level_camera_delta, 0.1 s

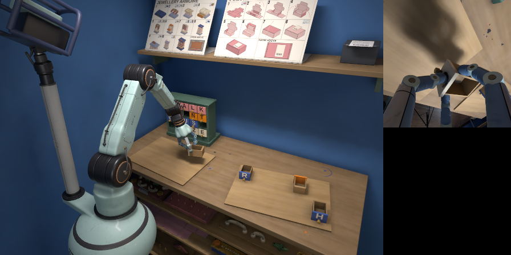R -55 766 1206, 30 95 -10, 90 -32 -29, 37, tips 0 -12 143, 31 13 146, -31 14 146. Base. Camera 871, -3 47 88, 100 6 0

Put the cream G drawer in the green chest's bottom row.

R454500548501467501485t500505497i477494492m523494492 B500500500
